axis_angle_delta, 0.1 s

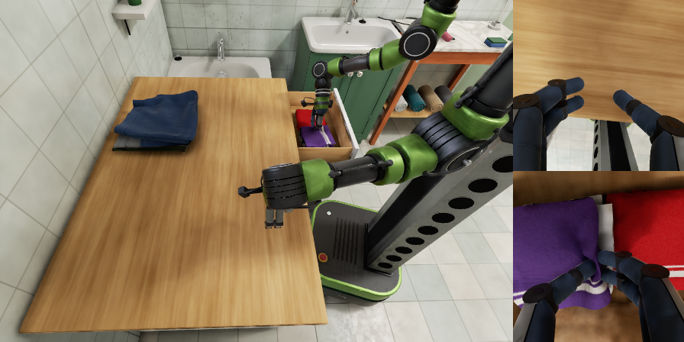R 350 -236 773, -2 5 -100, 30 -95 -6, 2, tips 0 -11 145, 12 8 146, -12 8 145. L 420 359 954, 0 0 -100, 34 -94 0, 32, tips 0 25 145, 12 -24 147, -12 -24 146. Base. Camera 380 705 1564, 15 -60 -78, -96 -28 3

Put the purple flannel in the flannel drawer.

right position: 0.0 0.0 0.0; rotation: -0.98 -0.19 -0.05 0.2; gripper: 0.0; thumb: 0.0 1.7 -0.9; index: 0.0 -1.0 -0.5; middle: 0.0 -1.0 -0.4
left position: 0.0 0.0 0.0; gripper: 3.2; thumb: 0.0 0.0 0.0; index: 0.0 0.0 0.0; middle: 0.0 0.0 0.1
base: 0.0 0.0 0.0
